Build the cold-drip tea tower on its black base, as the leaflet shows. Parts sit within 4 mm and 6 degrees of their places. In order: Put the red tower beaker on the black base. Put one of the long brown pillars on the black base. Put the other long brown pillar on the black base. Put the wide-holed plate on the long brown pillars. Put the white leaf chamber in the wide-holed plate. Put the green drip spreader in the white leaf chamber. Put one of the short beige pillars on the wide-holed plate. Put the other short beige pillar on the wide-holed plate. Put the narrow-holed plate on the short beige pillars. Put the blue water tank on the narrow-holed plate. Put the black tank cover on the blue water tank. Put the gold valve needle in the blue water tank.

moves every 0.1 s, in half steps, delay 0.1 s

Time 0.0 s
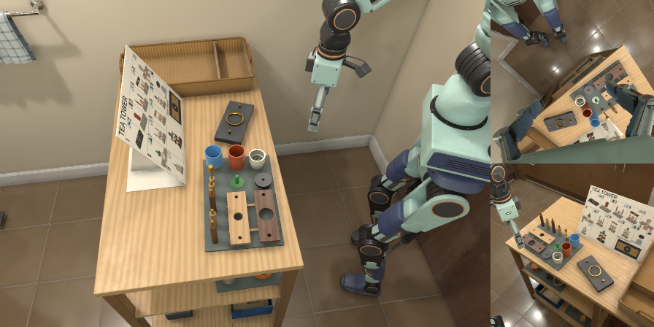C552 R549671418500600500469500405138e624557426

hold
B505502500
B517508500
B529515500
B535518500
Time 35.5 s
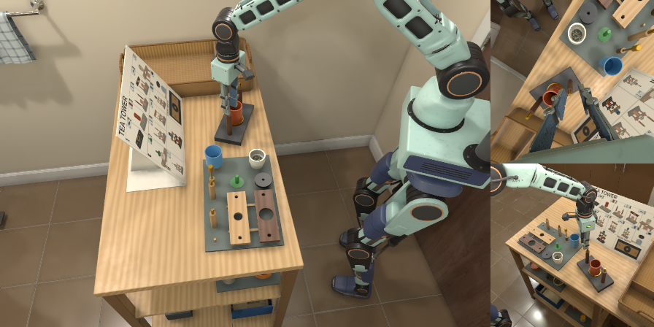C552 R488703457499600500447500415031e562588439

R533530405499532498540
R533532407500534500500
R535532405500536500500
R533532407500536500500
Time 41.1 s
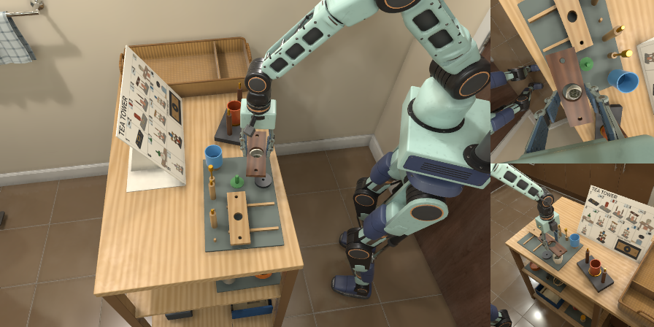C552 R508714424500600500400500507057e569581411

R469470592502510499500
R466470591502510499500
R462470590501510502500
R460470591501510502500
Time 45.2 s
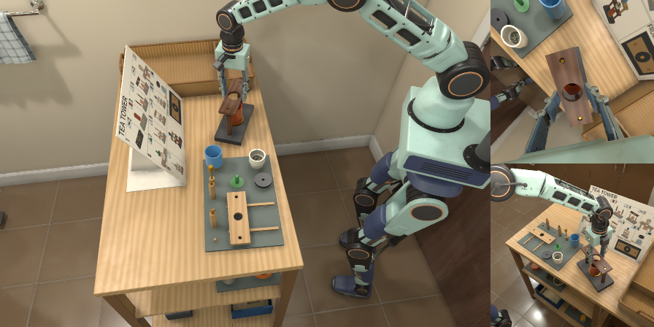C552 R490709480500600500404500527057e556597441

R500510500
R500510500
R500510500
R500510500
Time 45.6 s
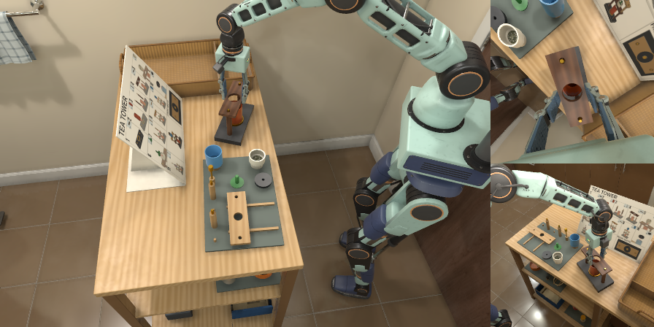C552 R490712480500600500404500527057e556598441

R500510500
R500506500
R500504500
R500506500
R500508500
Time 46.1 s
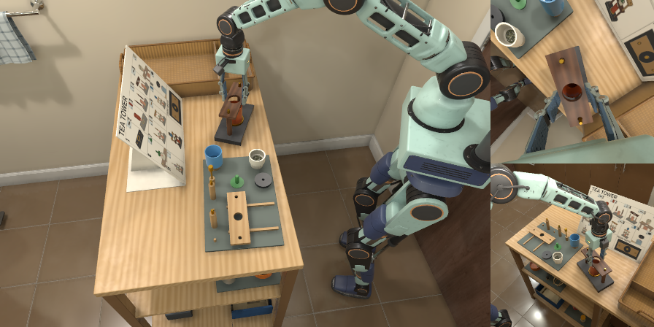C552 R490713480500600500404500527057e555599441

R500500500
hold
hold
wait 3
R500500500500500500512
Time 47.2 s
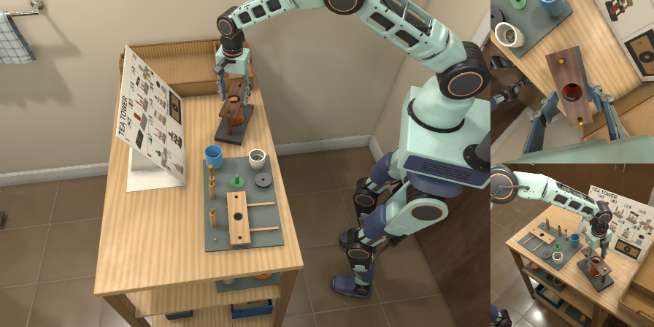C552 R490713480500600500404500527069e555599441

hold
R500484500
R503468497
R515458487
R530460475
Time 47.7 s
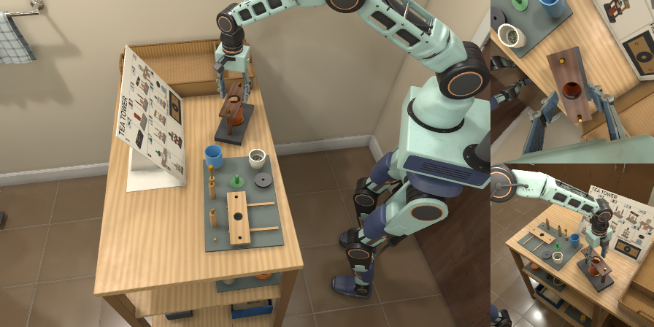C552 R490710480500600500404500527069e556597441

R547476455
R560496435500500500504
R561512422
R554522414
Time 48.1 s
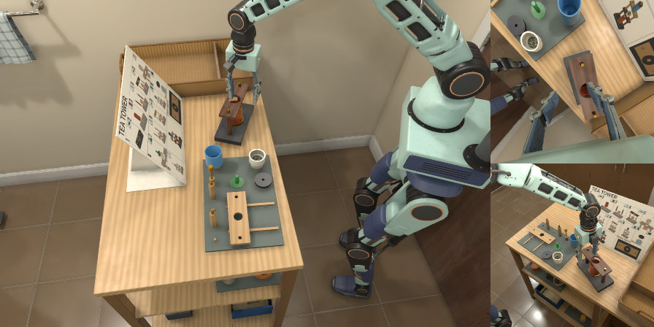C552 R500705471499600500404499527070e564585434

R540530409
R529534406
R518536405
R509538410
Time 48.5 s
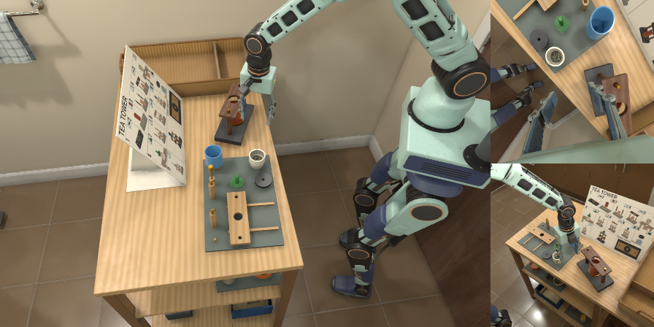C552 R509711451499600501404499527073e568580424

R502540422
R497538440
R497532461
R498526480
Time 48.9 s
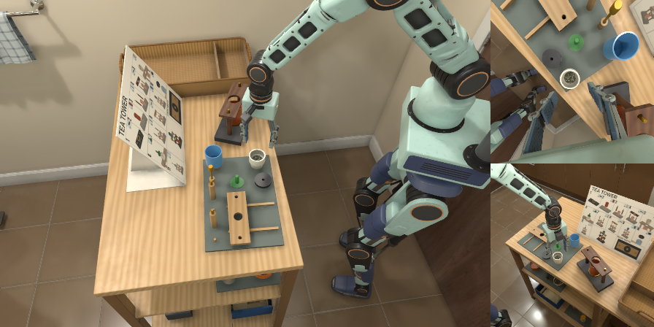C552 R511719434500600501404500527073e566583416

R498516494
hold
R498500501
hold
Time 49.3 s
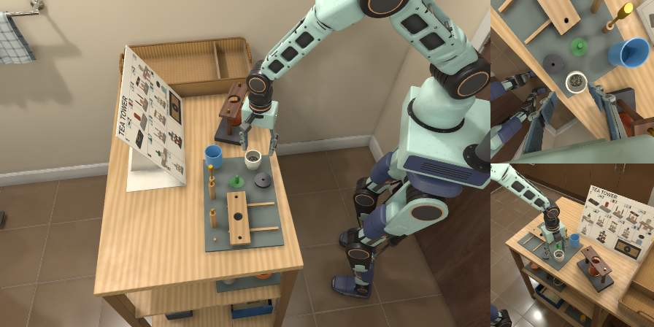C552 R510723432500600500404500527074e564585415

R500500500
hold
R498500501
R486498496
R471496492
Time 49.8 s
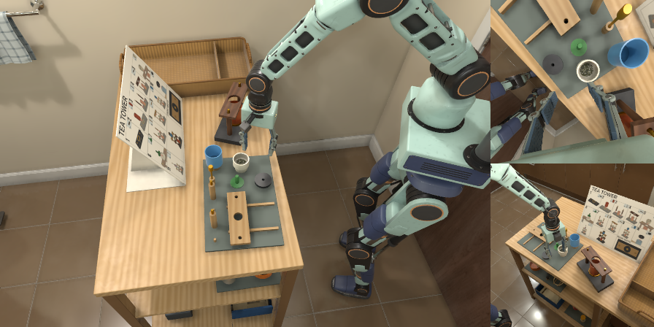C552 R510723431500600500404500527073e564585415

R456494486
R449494483
R458498485
R474504491
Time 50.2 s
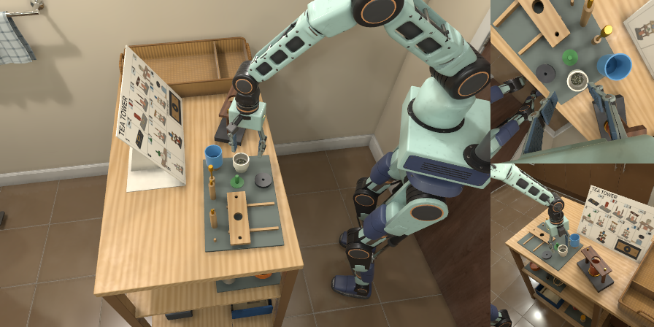C552 R500722428500600500404500527073e561589413

R488504495
R496504499
hold
hold
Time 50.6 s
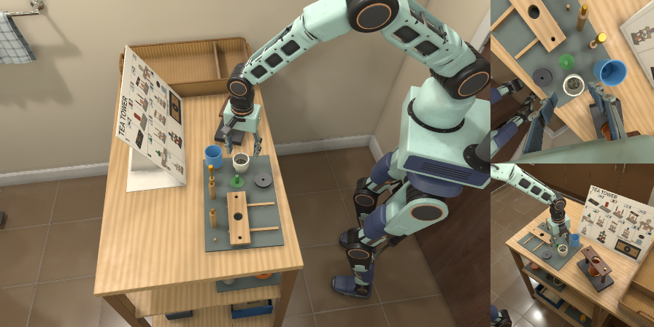C552 R498723428500600500404500527073e560592412

hold
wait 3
R500500500500514500500
R499500498500528500500
R499498498500534500500
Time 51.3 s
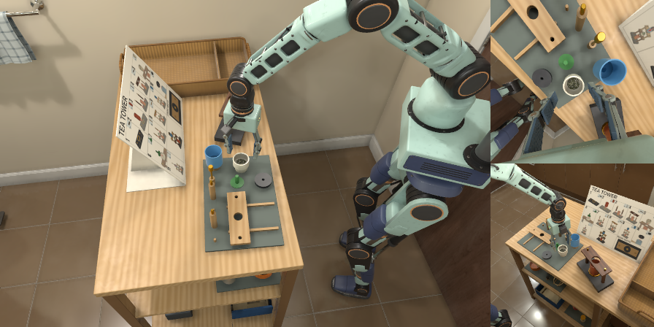C552 R498723428500600500405500531073e559592412

R498498501500534500500
R498498501500534500500
R498500501500532500500
R495500497500524500500
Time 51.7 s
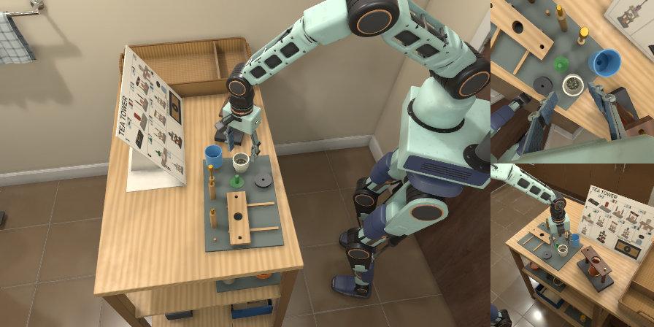C552 R497722427500600500416500554073e559592409

R493502498500516500500
R496504499
hold
hold
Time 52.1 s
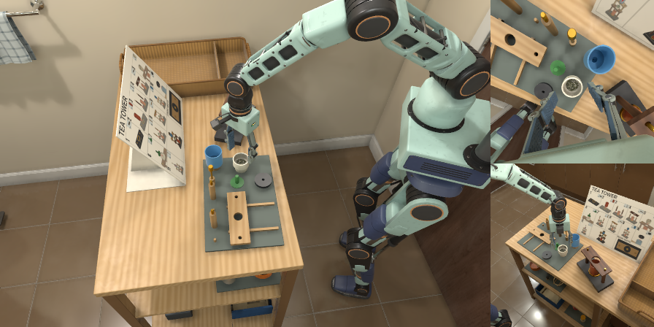C552 R497723427500600500424500565073e559594408

R500500500
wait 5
R500512500
R500524500
R500536500
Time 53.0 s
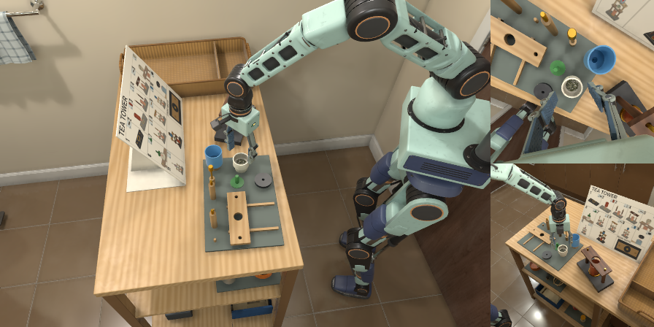C552 R497724427500600500424500565073e558594408

R500540500
R500532500
R499522498
hold
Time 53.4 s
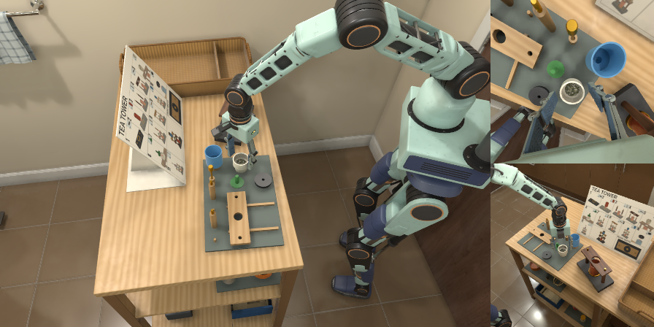C552 R497731427500600500424500565074e556599408

R500502500
R501500502500500500474
hold
hold
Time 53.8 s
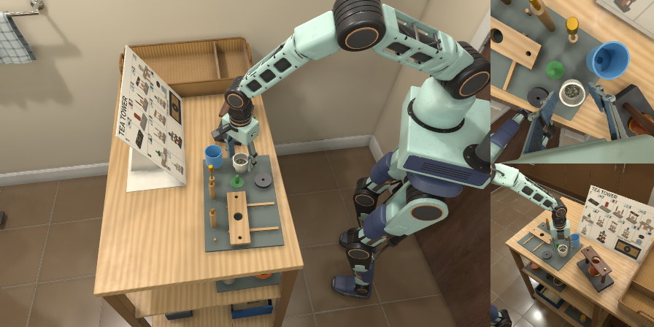C552 R496733427500600500424500565073e555600408

hold
hold
hold
hold
R500500500500500500493
R500500500500500500504
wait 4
R502484499
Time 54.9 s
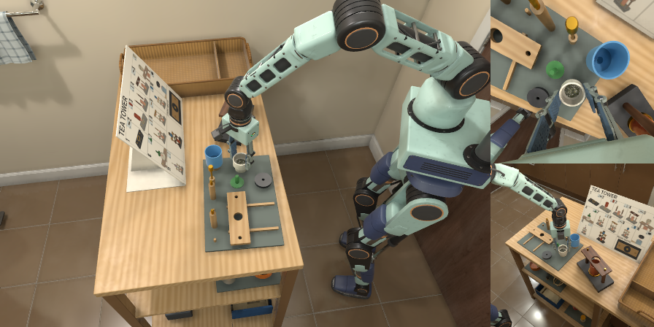C552 R496733427500600500424500565053e555600408

R502466501
R505444511
R509428524
R515426544
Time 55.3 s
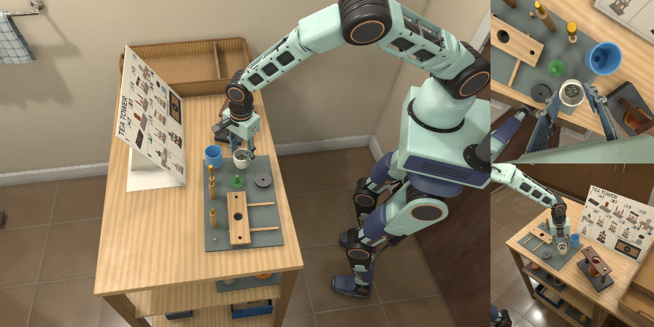C552 R497726428500600500424500565053e558595408

R519432559
R517438574
R516448583
R507454588
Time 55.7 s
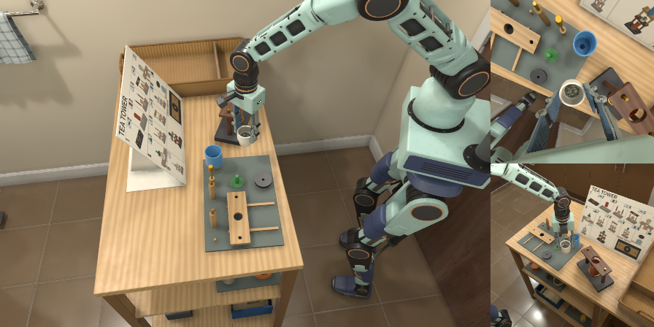C552 R501710440500600500424500565053e564585414

R497456588
R486456589
R478458588
R468466584
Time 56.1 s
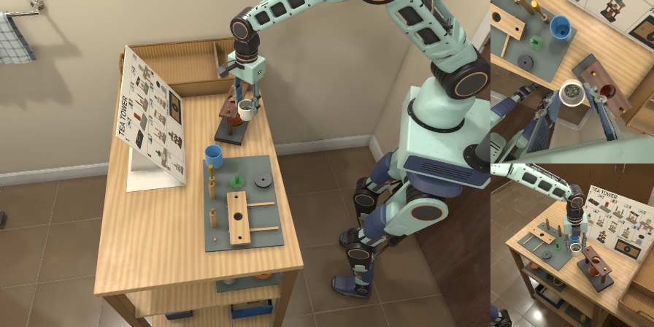C552 R500700460500600500424500565053e565583424

R463476580
R464498563
R470516546
R481526526
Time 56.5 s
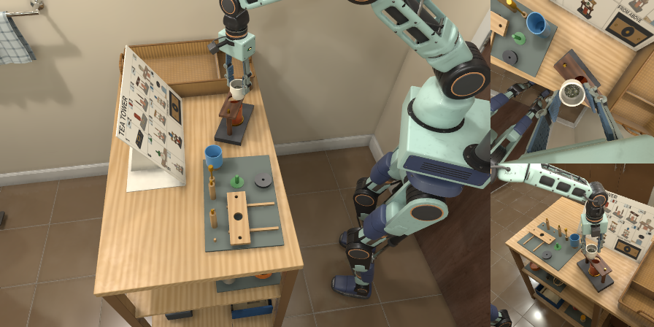C552 R493695476501600500424501565053e560589434

R493524510
R499514502
hold
hold
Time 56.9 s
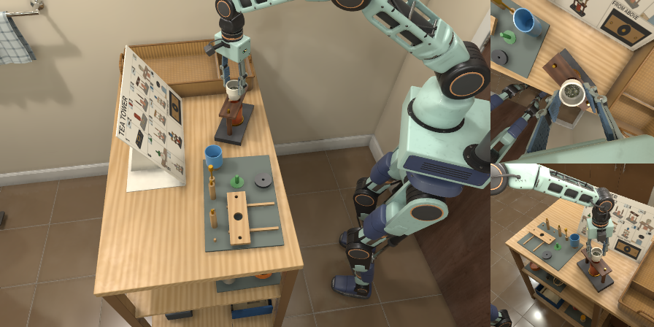C552 R490700480500600500424500565053e557594436

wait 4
R500502500
R499506498
R499508498
R500508500
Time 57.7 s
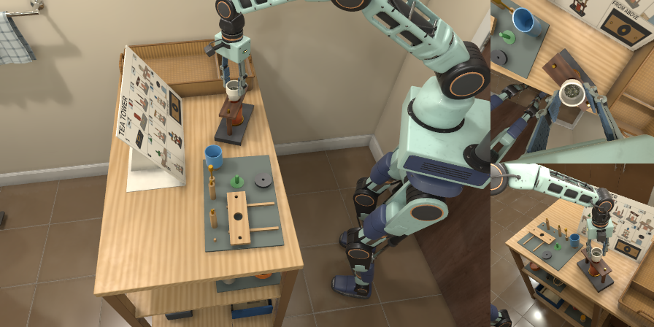C552 R490701480500600500424500565053e557594436

R500508500
R500508500
R500510500
R500510500
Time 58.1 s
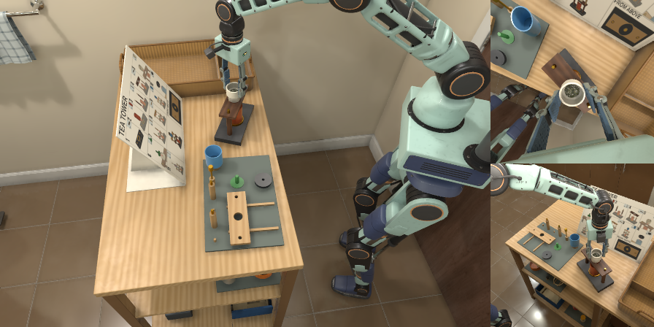C552 R490703480500600500424500565053e557595436

R500510500
R500510500
R500510500
R500510500
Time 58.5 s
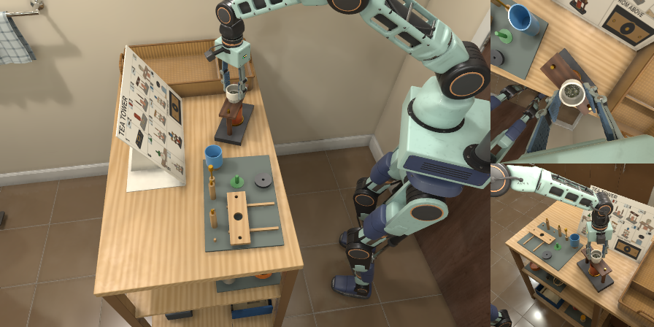C552 R490705480500600500424500565053e556596437

R500508500
R500508500
R500510500
R500510500
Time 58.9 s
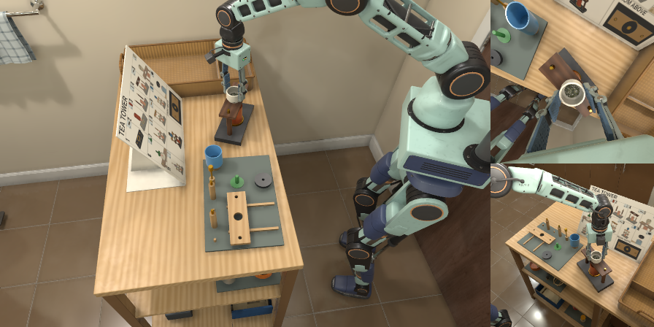C552 R490707480500600500424500565053e556597437

R500508500
R500506500
R500506500
R499506498
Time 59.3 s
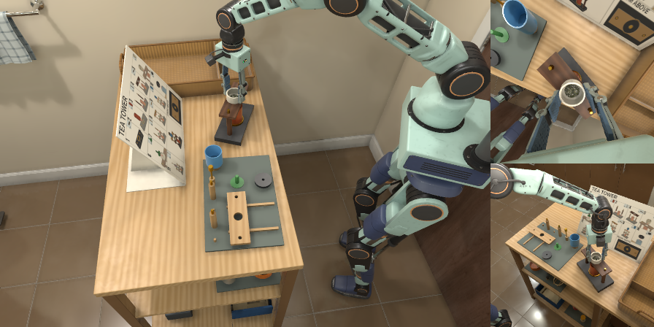C552 R490709480500600500424500565053e555598437

hold
R500506500
R500500500
hold
hold
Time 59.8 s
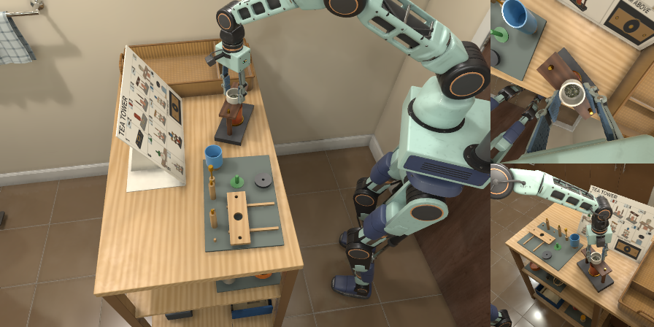C552 R490709480500600500424500565053e555598437

hold
hold
hold
R500500500500500500513
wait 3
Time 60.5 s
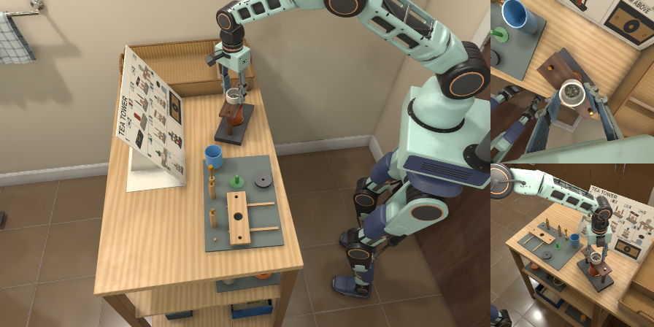C552 R490709480500600500424500565059e555598437

hold
hold
R500484500
R501466498
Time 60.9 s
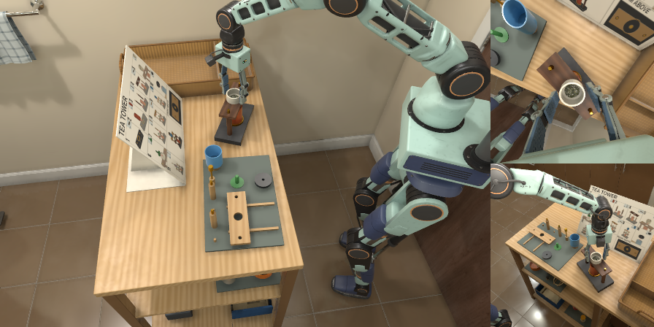C552 R490709480500600500424500565066e555598437

R502450493
R505446482
R513462459
R519484436500502500467
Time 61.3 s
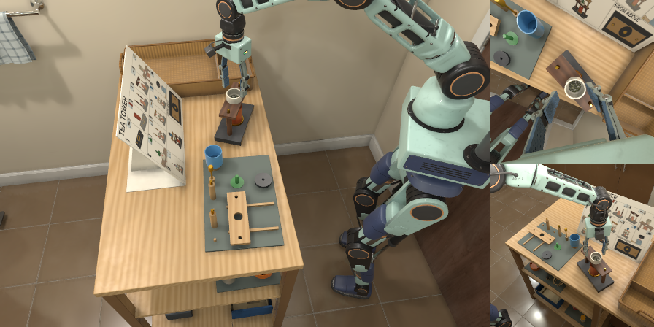C552 R491698477500600500424500565066e558593435

R518510418
R517526408
R514534404
R512536405
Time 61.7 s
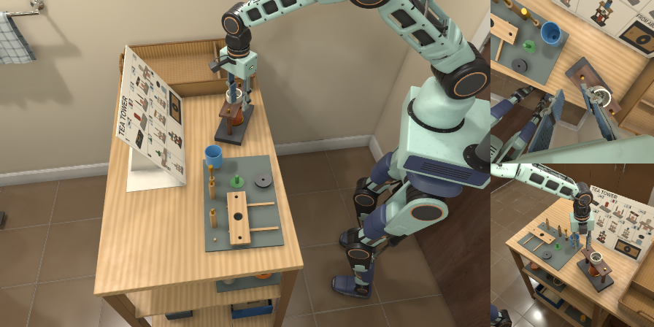C552 R495701458500600500424500565035e562586425

R508538404
R502536406
R499536404
R495538406
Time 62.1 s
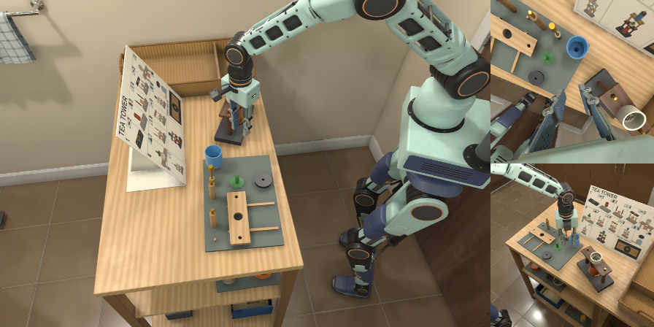C552 R496709438500600500424500565033e563586414

R490538409
R488540414
R490544428
R491542446
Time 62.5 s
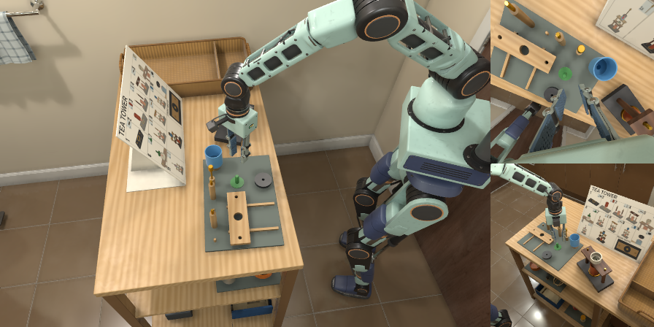C552 R495718418500600500424500565033e561592404

R491536469
R496526485
R499514496
R500506500
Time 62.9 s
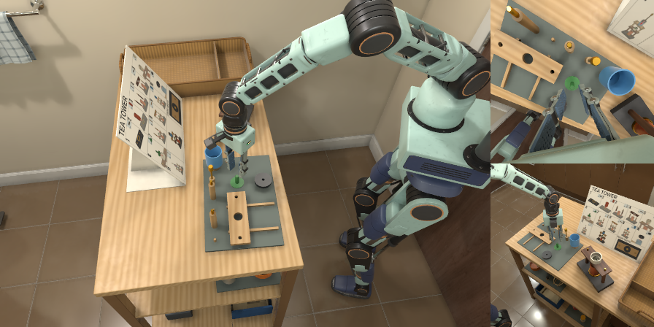C552 R493725412500600500424500565033e559597400

hold
hold
hold
R501510502
R501522502
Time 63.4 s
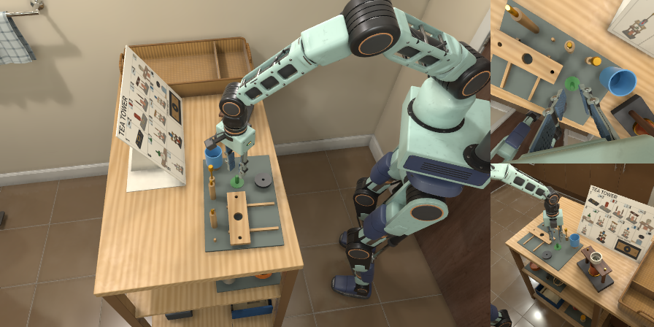C552 R493726412500600500424500565033e559598400

R500532500
R500534500
R502528499
R500520500
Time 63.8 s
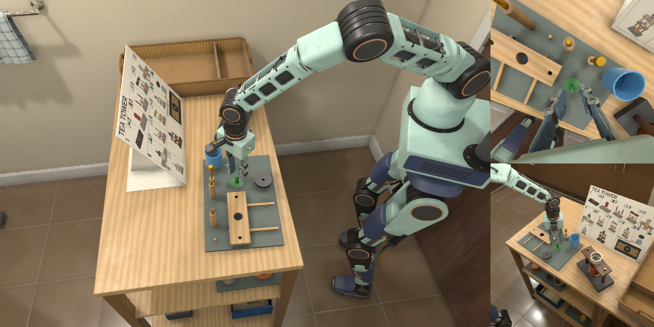C552 R493732412500600500424500565033e556601400

R500510500
hold
R500500500
R500500500500498500475
